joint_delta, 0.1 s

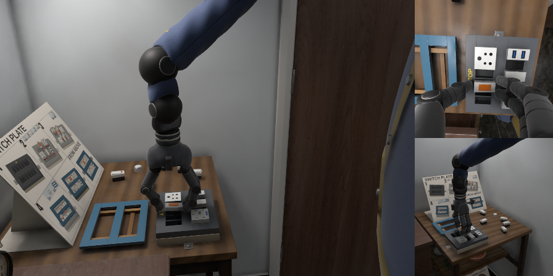R joints 92 45 -124 113 -59 -11 -57, 636 -275 69, 1 0 -100, -85 -52 0, 47, tips 0 -35 177, 15 35 178, -15 34 178. Torso joints 833. Base. Camera 194 372 567, 42 -82 -38, -89 -45 -3

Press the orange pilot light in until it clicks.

R511502504507486511505501i500501500m500500500 B500500500
